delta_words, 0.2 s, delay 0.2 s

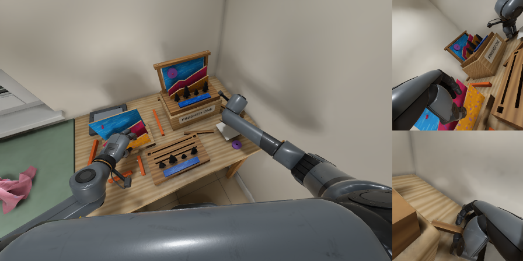R 193 635 544, -26 94 21, 76 6 65, 10, tips 17 28 107, 26 65 109, 6 44 75, -13 40 67. L -267 524 270, -6 86 50, -19 48 -86, 29, tips 17 -24 124, 26 -70 124, 6 -70 124, -13 -40 66. Base. Head -4 57. Camera 638, 0 84 54, 100 0 0

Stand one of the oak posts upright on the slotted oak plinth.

R right 0 close 8t500502500i500492500m500500500r500500500 L right 0 close 1t500500499i500500500m500500501r500500500
